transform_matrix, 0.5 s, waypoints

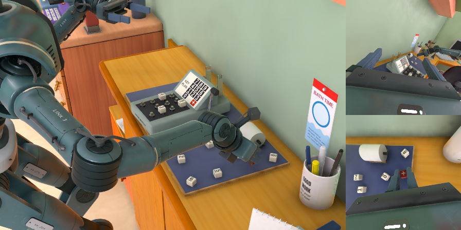R 576 -360 809, 62 21 -76, 33 -94 1, 18. L 427 172 1039, 68 -73 -7, -73 -68 7, 110. Base. Camera 127 -1144 1524, 25 80 -55, 95 -32 -4
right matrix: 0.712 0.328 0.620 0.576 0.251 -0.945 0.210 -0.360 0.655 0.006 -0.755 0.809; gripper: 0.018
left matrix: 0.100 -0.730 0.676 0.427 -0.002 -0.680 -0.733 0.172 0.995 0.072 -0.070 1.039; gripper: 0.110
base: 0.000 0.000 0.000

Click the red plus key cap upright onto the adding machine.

right matrix: 0.731 0.243 0.638 0.479 0.186 -0.970 0.157 -0.220 0.657 0.004 -0.754 0.865; gripper: 0.010
